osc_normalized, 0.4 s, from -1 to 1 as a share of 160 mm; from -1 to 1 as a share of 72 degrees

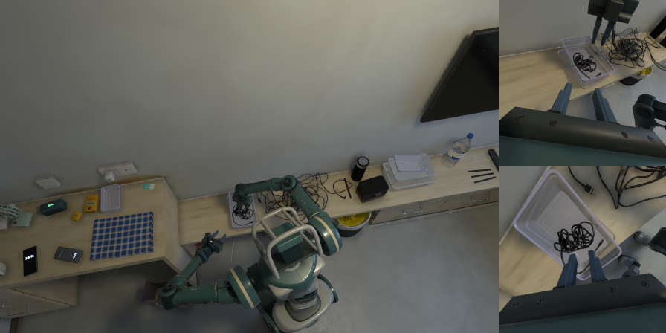R 528 -40 155, -1 0 -100, -80 -60 1, 22. L 433 167 189, 44 -69 -57, -84 -54 0, 40. Base. Camera -240 236 1998, 46 -21 -86, -52 -85 -7

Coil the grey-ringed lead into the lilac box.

[-0.203, -0.008, -0.263, -0.007, 0.001, -0.426, 0.65, 0.000, 0.000, 0.000, 0.000, 0.000, 0.000, 0.28, 0.000, 0.000, 0.000]
